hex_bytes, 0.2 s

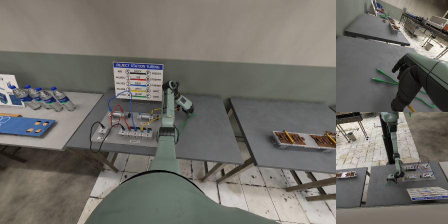R 153 658 626, 15 96 23, 82 1 -57, 56, tips -11 1 142, 20 102 150, 8 52 90, -14 49 80. Base. Head -15 48. Camera 737, 1 74 67, 100 -1 0

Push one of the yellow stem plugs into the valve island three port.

77187C8D26C894BA12A2F7FE813801800800800800800800800800800801800803800800
